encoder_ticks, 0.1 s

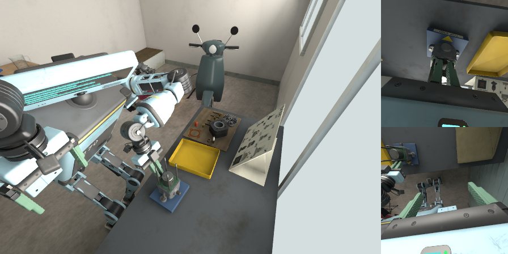R joints 27 131 46 116 -37 98 -130, 336 -272 1125, 0 0 -100, 0 -100 0, 110. L joints 138 10 -98 120 75 -82 -80, 427 -36 871, 41 -9 -91, 22 98 0, 11. Torso joints 302. Base. Camera 677 -371 1484, -24 70 -67, 95 33 0
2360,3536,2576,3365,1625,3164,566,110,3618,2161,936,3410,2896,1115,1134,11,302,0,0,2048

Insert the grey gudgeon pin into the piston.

2360,3536,2576,3365,1625,3164,566,110,3616,2161,935,3397,2895,1119,1121,0,302,0,0,2048
